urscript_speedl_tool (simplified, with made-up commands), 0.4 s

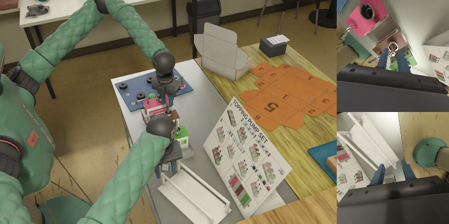R -62 881 657, 0 100 0, -95 0 -32, 46. L -58 891 1029, 0 100 -1, 88 0 -48, 26. Camera 1082, -4 68 74, 100 6 0

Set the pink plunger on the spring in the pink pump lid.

right: speedl(in_tool([0.000, 0.001, -0.001, 0.00, 0.00, 0.00]), a=5)
right: rq_move(149)
left: speedl(in_tool([0.155, -0.045, -0.123, 0.00, 0.00, 0.00]), a=5)
left: rq_move(182)
